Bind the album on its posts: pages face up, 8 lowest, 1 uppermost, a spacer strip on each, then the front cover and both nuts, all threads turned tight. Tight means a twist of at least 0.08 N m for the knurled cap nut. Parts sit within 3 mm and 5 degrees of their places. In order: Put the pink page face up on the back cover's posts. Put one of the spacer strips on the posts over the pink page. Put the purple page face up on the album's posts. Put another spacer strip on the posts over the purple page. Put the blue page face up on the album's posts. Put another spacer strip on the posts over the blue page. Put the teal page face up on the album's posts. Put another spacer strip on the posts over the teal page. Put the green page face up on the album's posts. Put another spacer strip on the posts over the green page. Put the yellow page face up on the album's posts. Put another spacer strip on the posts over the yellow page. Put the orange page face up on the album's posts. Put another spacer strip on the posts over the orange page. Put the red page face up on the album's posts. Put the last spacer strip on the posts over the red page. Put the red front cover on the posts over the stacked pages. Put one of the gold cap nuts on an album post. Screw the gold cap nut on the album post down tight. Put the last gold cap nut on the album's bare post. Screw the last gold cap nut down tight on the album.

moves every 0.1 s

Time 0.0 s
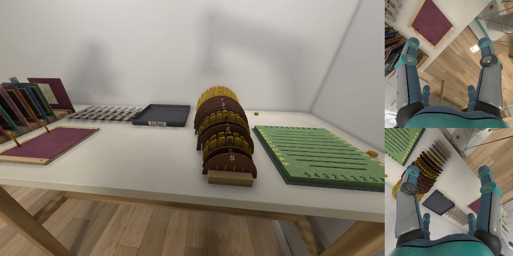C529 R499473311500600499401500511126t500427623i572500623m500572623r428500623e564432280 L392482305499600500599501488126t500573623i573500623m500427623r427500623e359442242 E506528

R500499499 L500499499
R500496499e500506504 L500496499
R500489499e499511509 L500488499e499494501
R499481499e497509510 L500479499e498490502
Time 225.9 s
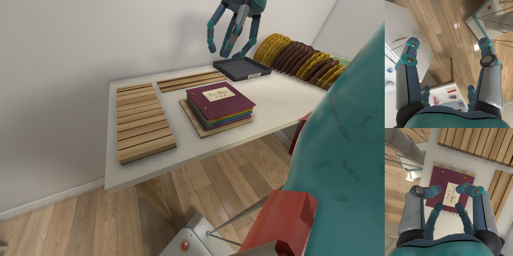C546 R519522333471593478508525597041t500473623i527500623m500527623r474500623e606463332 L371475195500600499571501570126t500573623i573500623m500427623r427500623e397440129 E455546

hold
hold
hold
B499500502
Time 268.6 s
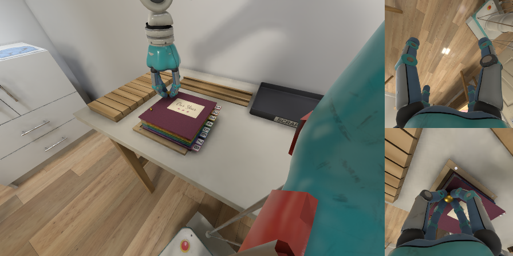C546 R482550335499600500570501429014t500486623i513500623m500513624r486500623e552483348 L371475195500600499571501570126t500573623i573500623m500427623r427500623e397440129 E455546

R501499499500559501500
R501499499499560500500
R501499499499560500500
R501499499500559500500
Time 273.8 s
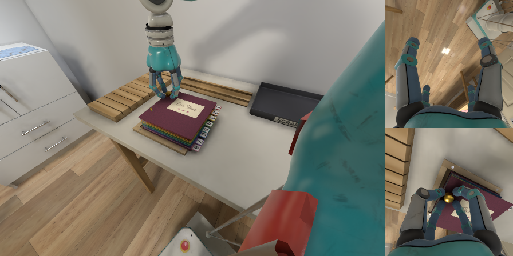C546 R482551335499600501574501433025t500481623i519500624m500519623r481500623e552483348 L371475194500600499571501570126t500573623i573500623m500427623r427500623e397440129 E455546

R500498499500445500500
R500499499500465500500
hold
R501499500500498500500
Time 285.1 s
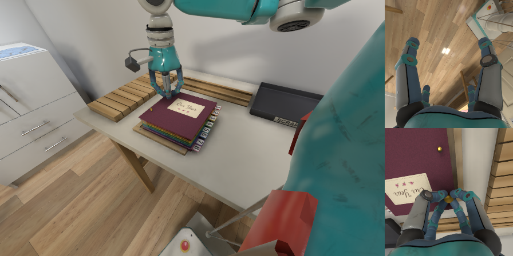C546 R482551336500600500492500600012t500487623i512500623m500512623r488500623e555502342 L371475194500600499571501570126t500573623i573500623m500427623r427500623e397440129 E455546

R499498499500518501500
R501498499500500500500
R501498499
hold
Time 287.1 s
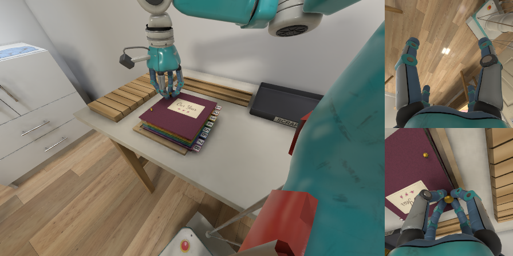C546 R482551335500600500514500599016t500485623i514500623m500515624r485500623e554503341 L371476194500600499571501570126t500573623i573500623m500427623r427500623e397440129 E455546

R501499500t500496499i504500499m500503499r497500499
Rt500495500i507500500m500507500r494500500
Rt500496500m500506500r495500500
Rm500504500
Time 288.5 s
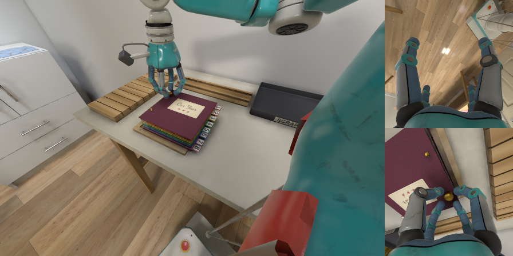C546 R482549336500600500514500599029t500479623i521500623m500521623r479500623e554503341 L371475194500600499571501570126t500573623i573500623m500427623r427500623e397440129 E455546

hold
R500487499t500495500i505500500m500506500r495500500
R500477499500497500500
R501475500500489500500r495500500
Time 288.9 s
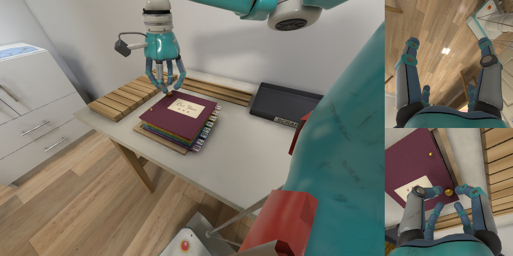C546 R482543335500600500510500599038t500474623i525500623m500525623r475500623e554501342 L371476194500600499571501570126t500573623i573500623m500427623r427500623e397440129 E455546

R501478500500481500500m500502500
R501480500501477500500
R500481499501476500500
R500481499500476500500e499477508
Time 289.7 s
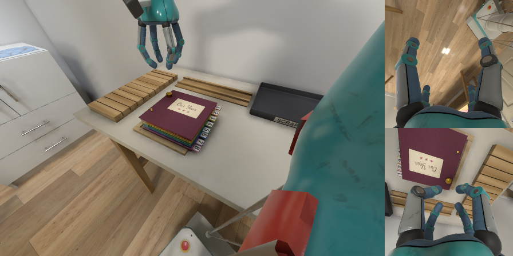C546 R482528335499600501442499581040t500474623i526500624m500526623r473500623e553486347 L371476194500600499571501570126t500573623i573500623m500427623r427500623e397440129 E455546

R501486500500475500500
R501489500500476500500
R500492499500477499500
R500493499500481499500
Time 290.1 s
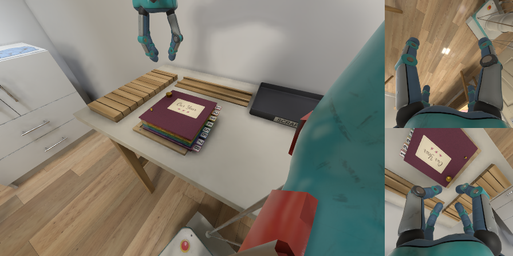C546 R482524335499600500419499559040t500474623i526500624m500526623r473500623e553483348 L371476194500600499571501570126t500573623i573500623m500427623r427500623e397440129 E455546

R500493500500486500500
R501495500500492500500
hold
hold
hold
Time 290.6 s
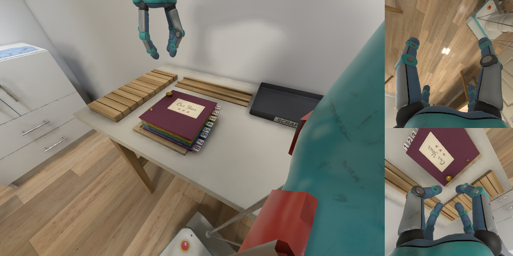C546 R482522335500600500412500547040t500474623i526500624m500526623r473500623e553482348 L371476194500600499571501570126t500573623i573500623m500427623r427500623e397440129 E455546

B500500498
B500500493
B500500484
B500500474
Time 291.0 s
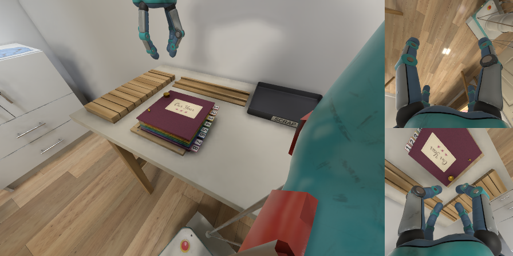C546 R482522335500600500412500547040t500474623i526500624m500526623r473500623e552482349 L371476194500600499571501570126t500573623i573500623m500427623r427500623e398440128 E455546

B500499466
R501499500 L501499501 B500498459
B500497453
R501499501 B500496446
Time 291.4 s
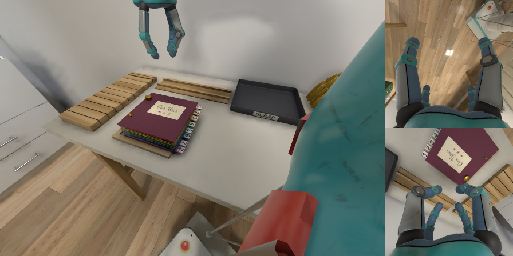C546 R483522336500600500412500547040t500474623i526500624m500526623r473500623e550482349 L371476195500600500571501570126t500573623i573500623m500427623r427500623e399440127 E455546

B501494440
B501493435
L499499501 B500491432
L500499500 B500489427
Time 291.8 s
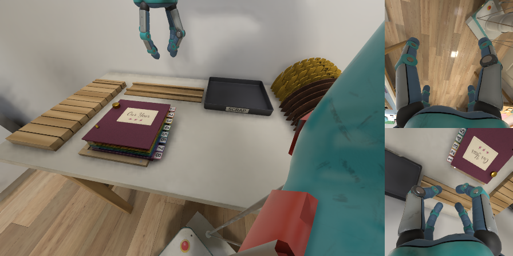C546 R483522336500600500412500547040t500474623i526500624m500526623r473500623e550482350 L371476195500600499571501570126t500573623i573500623m500427623r427500623e400440126 E455546

B502487422
L500499502 B503485420
B503483421
B502481424
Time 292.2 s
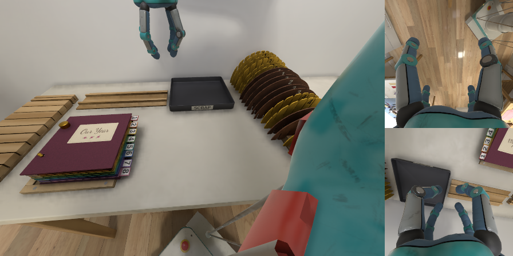C546 R483522336500600500412500547040t500474623i526500624m500526623r473500623e549482350 L371476195500600499571501570126t500573623i573500623m500427623r427500623e400440126 E455546

B502478429
B501475429
R501500501 B501474428
B501471429
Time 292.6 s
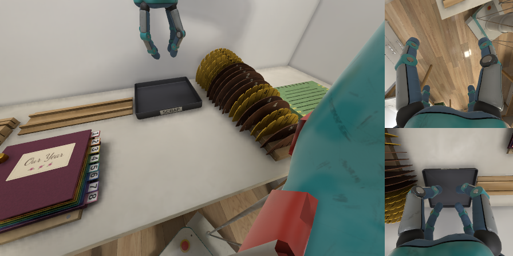C546 R483522336500600500412500547040t500474623i526500624m500526623r473500623e553482349 L371476195500600500571501570126t500573623i573500623m500427623r427500623e397440130 E455546

L501499500 B501469436
B500467445
B500464450
R500498499 B499462455
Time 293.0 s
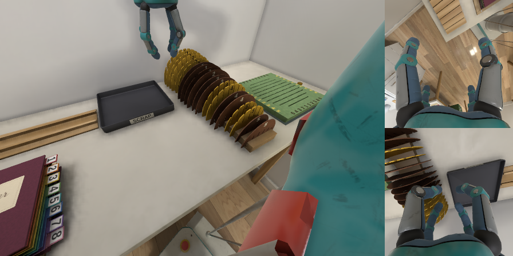C546 R483522336500600500412500547040t500474623i526500624m500526623r473500623e550482350 L371476195500600500571501570126t500573623i573500623m500427623r427500623e399440127 E455546

L500499501 B499460464
B498459468
B498457475
R499499500 B497456483
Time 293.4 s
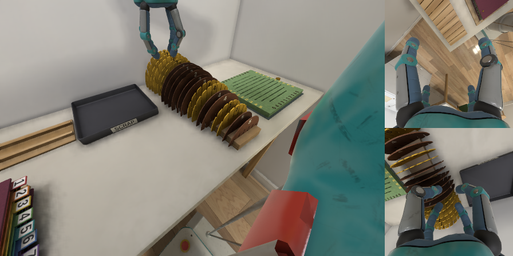C546 R483522336500600500412500547040t500474623i526500624m500526623r473500623e552482349 L371476195500600499571501570126t500573623i573500623m500427623r427500623e398440128 E455546

L501499499 B497455488
B496454492
hold
hold
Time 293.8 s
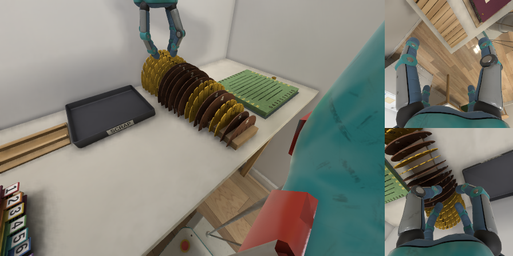C546 R483522336500600500412500547040t500474623i526500624m500526623r473500623e553482348 L371476195500600499571501570126t500573623i573500623m500427623r427500623e397440129 E455546

hold
hold
hold
R511499505500499500500t500501500i498500500m500499500r502500500 B500500500
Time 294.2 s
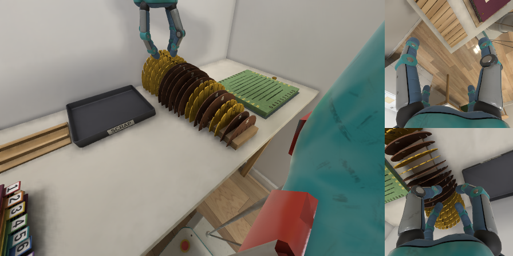C546 R483522336500600500412500547040t500474623i526500624m500526623r473500623e553482348 L371476195500600499571501570126t500573623i573500623m500427623r427500623e397440129 E455546

R522499512500498500500t500502500i495500499m500497499r504500499
R532501520500496500500t500506498i489500496m500490497r510500497
R548503524500496500500t500501500i496500499m500498500r503500500 L501498503500501500500
R555503526500496500500t500506498i492500497m500492497r508500497 L504497502
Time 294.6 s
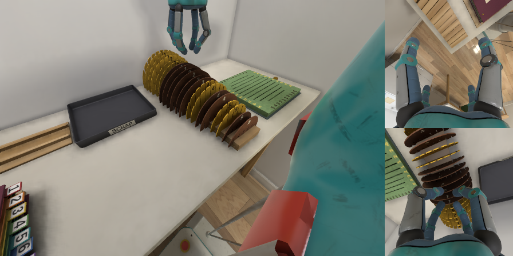C546 R500524345500600500410500543031t500477622i519500621m500521622r479500622e569479348 L371475196500600500572501569126t500573623i573500623m500427623r427500623e397440130 E455546

R551505528500495499500t500499502i505500502m500503502r496500502 L502499500
R548506529500494499500t500498501 L499500498
R549506529500494499500r495500502 L500499498500499500500
R551506528501495500500 L502498498
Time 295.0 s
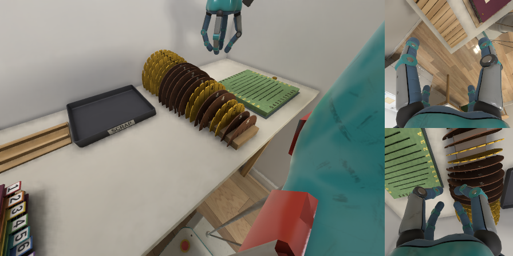C546 R522527358501600500406501535034t500476623i523500623m500523623r477500623e590471342 L371476195500600500571500570126t500573623i573500623m500427623r427500623e397440129 E455546

R551507527501495499500m500501500 L502498497
R550508526500494499500
R550509526501494499500
R552511524501494498500
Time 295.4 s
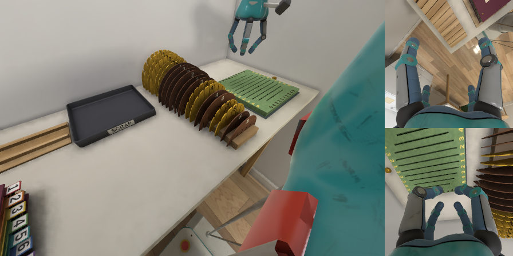C546 R544531370502600501404501527035t500476623i524500623m500524623r476500623e602460334 L371476195500600500571500570126t500573623i573500623m500427623r427500623e397440129 E455546

R552513522501494498500
R552516522501495498500
R551518522501495498500
R550520521501494499500
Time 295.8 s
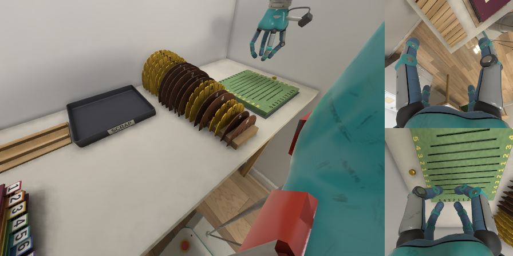C546 R566539380504600502402503519035t500476623i524500623m500524623r476500623e607453330 L371476195500600500571501570126t500573623i573500623m500427623r427500623e397440129 E455546

R549521520501494499500
R546523520500495499500
R540525518500496499500
R529523514
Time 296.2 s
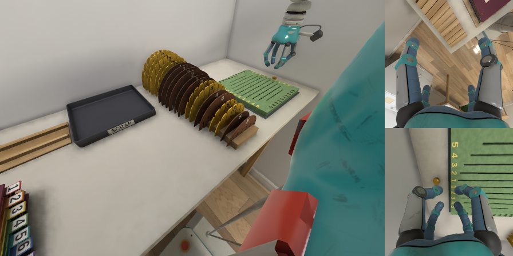C546 R585550388505600503401504512035t500476623i524500623m500524623r476500623e608458329 L371476195500600500571501570126t500573623i573500623m500427623r427500623e397440129 E455546

R518518509
R509510504500499500500
hold
hold
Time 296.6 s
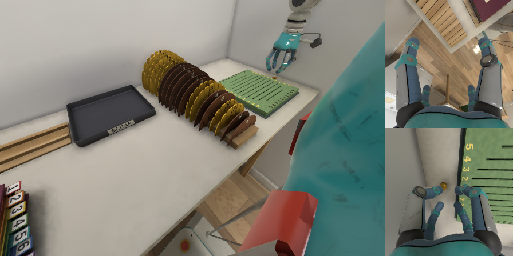C546 R588554390504600503401504511035t500476623i524500623m500524623r476500623e608463330 L371476195500600500571501570126t500573623i573500623m500427623r427500623e397440129 E455546

hold
hold
hold
R500498500
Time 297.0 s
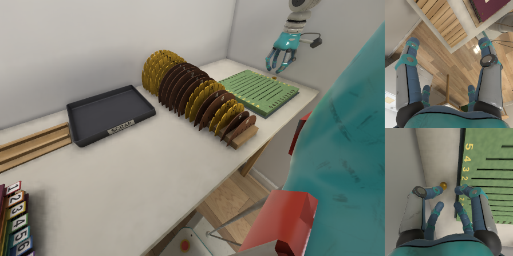C546 R588554390504600503401504511035t500476623i524500623m500524623r476500623e608463330 L371476195500600500571501570126t500573623i573500623m500427623r427500623e397440129 E455546

hold
hold
R500499500
hold
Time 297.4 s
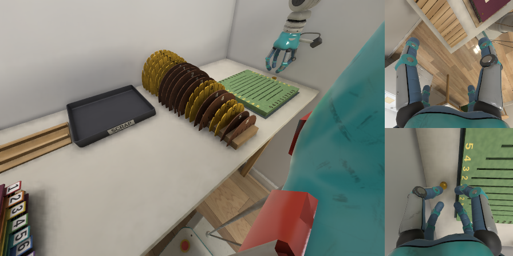C546 R588554390504600503401504511035t500476623i524500623m500524623r476500623e608463330 L371476195500600500571501570126t500573623i573500623m500427623r427500623e397440129 E455546

R500500500t500501500i499500500m500499500r501500500
R503504501t500504499i494500498m500494498r507500498
R506509501t500502500i498500500m500498500r502500500
R508512502t500504498i493500497m500493497r507500497
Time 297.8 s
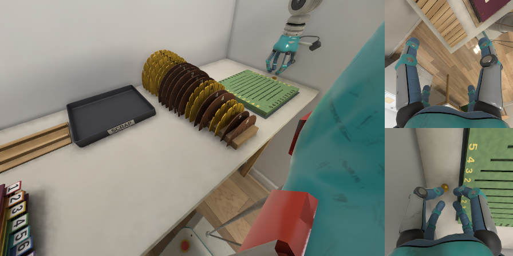C546 R589556390504600503401504511029t500478623i520500622m500521622r480500622e608465330 L371476195500600500571501570126t500573623i573500623m500427623r427500623e397440129 E455546

R508512503500500501500t500500501i501500501m500501501r498500501
R506512502i502500501m500502501
R504510501
R502506500
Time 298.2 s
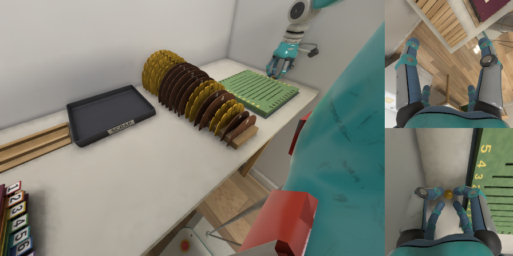C546 R592562391503600503401503511030t500478623i521500623m500521623r479500623e608470331 L371476195500600500571501570126t500573623i573500623m500427623r427500623e397440129 E455546

hold
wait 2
R501499499
R501500499
R501501500499500500500
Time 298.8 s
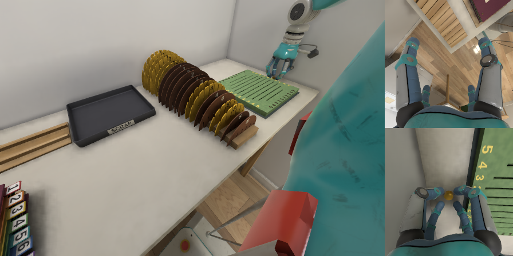C546 R592562391503600503401503511030t500478624i522500623m500522623r478500623e608470331 L371476195500600500571501570126t500573623i573500623m500427623r427500623e397440129 E455546

R501502500
R500502500
R500501500
R500501499
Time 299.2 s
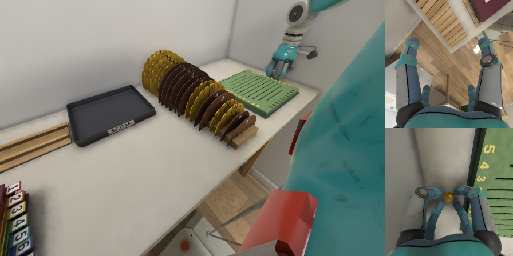C546 R592564391503600502401503511030t500478624i522500623m500522623r478500623e607472331 L371476195500600500571501570126t500573623i573500623m500427623r427500623e397440129 E455546

R501502499
R501502500e498499501
R500499500e500499499 B500500500
hold
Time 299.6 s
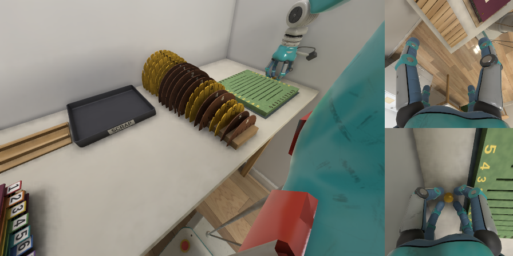C546 R592564391503600502401503511030t500478624i522500623m500522623r478500623e607472331 L371476195500600500571500570126t500573623i573500623m500427623r427500623e397440129 E455546

hold
hold
hold
hold
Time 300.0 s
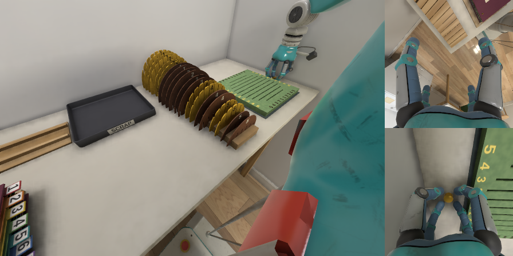C546 R592564391503600502401503511030t500478624i522500623m500522623r478500623e607472331 L371476195500600500571501570126t500573623i573500623m500427623r427500623e397440129 E455546

R501499500
hold
hold
Rt500505500i496500500m500496500r505500500
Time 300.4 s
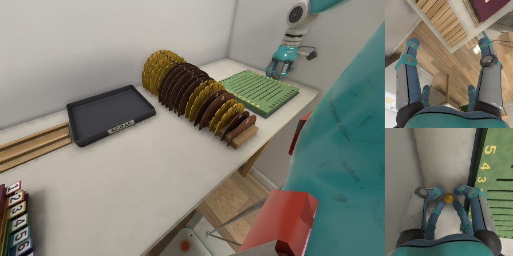C546 R592564391503600502401503511030t500478624i522500623m500522623r478500623e607472331 L371476195500600500571501570126t500573623i573500623m500427623r427500623e397440129 E455546

Rt500506500i495500500m500495500
Rt500506500i495500500m500495500r506500500
Rt500506500i495500500m500495500r506500500
Rt500506500i495500500m500495500r506500500
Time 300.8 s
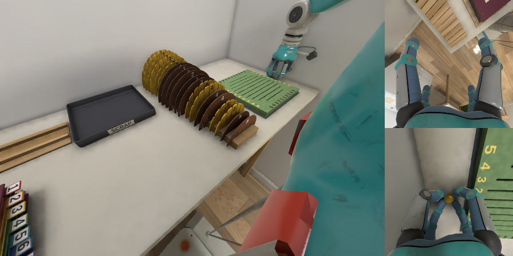C546 R592564391503600502401503511018t500485624i517500623m500517623r484500624e607472331 L371476195500600500571501570126t500573623i573500623m500427623r427500623e397440129 E455546

Rt500506500i495500500m500495500r506500500
Rt500501499i494500500m500499500r501500499
Rt500504498i496500498m500496498r505500497
Rt500507496i492500495m500490495r511500494
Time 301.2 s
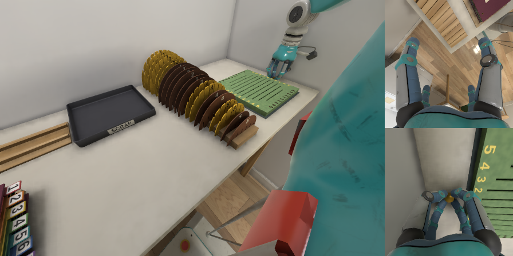C546 R592564391503600502401503511015t500487624i514500624m500516624r485500624e607472331 L371476195500600500571501570126t500573623i573500623m500427623r427500623e397440129 E455546

R500499500t500510495i488500493m500486493r515500493
Rr514500493
hold
hold
